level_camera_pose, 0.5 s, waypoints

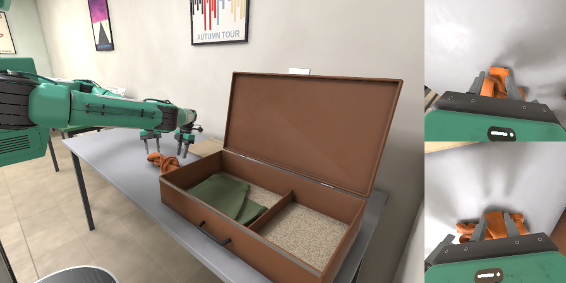R -168 483 1112, -20 97 -16, 71 3 -70, 41. L -332 487 1169, 8 98 -19, 97 -4 24, 48. Base. Camera 1345, 0 35 94, 100 1 0
R458621528480597484571503430041 L417622542508598481597496524048 B500500500

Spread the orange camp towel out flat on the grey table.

R454631524 L418631539
